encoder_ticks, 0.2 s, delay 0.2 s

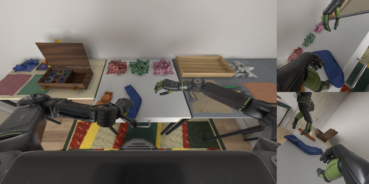R joints 52 60 -75 98 140 -36 -84, 444 -139 851, 12 48 -87, 22 85 49, 24, tips 15 27 124, 21 66 125, 4 67 125, -13 67 122, -27 68 110. L joints 58 40 -94 142 16 -87 80, 316 59 844, 5 -2 -100, -93 36 -5, 46, tips 15 -16 124, 21 -77 126, 4 -77 126, -12 -77 121, -28 -80 109. Torso joints 401. Base. Head 0 55. Camera 94 -1 1363, 57 0 -82, 0 -100 0
2640,2727,1190,3161,3638,1640,1093,24,15,27,124,21,66,125,4,67,125,-13,67,122,-27,68,110,2703,2498,979,3658,2229,1057,2953,46,15,-16,124,21,-77,126,4,-77,126,-12,-77,121,-28,-80,109,401,0,0,2048,2047,2674

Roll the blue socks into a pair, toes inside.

2640,2727,1190,3160,3638,1640,1092,24,15,27,124,21,66,125,4,67,125,-12,67,122,-27,69,110,2694,2528,953,3679,2193,1092,2935,46,15,-17,124,21,-77,126,4,-78,126,-12,-78,122,-28,-80,109,401,0,0,2048,2045,2674
